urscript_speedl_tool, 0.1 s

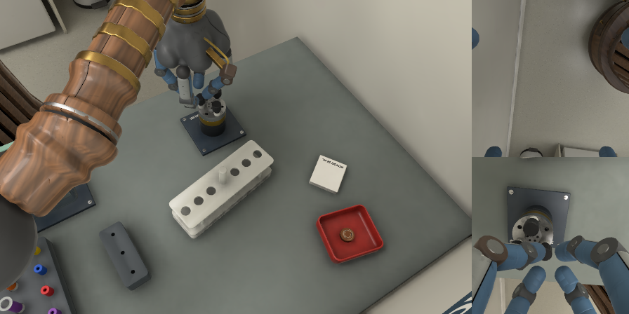R -66 557 474, 0 100 -1, -99 0 15, 23, tips 0 -21 179, 21 0 179, 0 21 179, -21 0 179. L -164 579 963, 1 100 -1, -6 -1 -100, 195, tips 0 110 179, 110 0 179, 0 -110 179, -110 0 179. Base. Camera 688, 2 86 50, 100 -2 0

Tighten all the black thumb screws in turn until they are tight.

speedl(in_tool([-0.006, -0.019, -0.002, 0.02, -0.04, -1.78]), a=5) # right
rq_move(225) # right
set_thumb([0.000, 0.000, 0.000]) # right
set_index([0.000, 0.000, 0.000]) # right
set_middle([0.000, 0.000, 0.000]) # right
set_ring([0.000, 0.000, 0.000]) # right
speedl(in_tool([0.000, 0.000, 0.000, 0.00, 0.00, 0.00]), a=5) # left
rq_move(0) # left
set_thumb([0.000, 0.000, 0.000]) # left
set_index([0.000, 0.000, 0.000]) # left
set_middle([0.000, 0.000, 0.000]) # left
set_ring([0.000, 0.000, 0.000]) # left
set_base([0.000, 0.000, 0.00])
